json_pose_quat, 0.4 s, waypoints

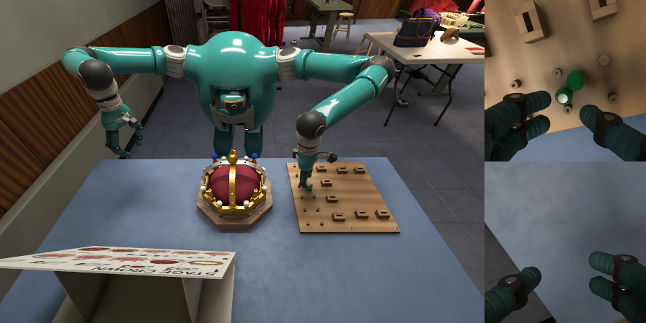R 495 -270 972, -1 0 -100, 94 -34 -1, 40, tips 0 -29 145, 12 28 146, -12 28 146. L 477 301 864, -11 13 -99, 97 -23 -13, 24, tips 0 21 145, 12 -20 146, -12 -20 146. Base. Camera 988 157 1421, -71 -10 -70, -12 99 -2
{"right": {"position": [0.495, -0.270, 0.972], "rotation": [0.001, -0.819, -0.573, 0.004], "gripper": 0.040, "thumb": [0.000, -0.029, 0.145], "index": [0.012, 0.028, 0.146], "middle": [-0.012, 0.028, 0.146]}, "left": {"position": [0.477, 0.301, 0.864], "rotation": [0.082, -0.783, -0.617, 0.003], "gripper": 0.024, "thumb": [0.000, 0.021, 0.145], "index": [0.012, -0.020, 0.146], "middle": [-0.012, -0.020, 0.146]}, "base": [0.000, 0.000, 0.000]}

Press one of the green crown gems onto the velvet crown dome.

{"right": {"position": [0.494, -0.270, 0.972]}, "left": {"position": [0.474, 0.304, 0.846], "rotation": [0.028, -0.775, -0.631, 0.002], "thumb": [0.000, 0.020, 0.145]}}
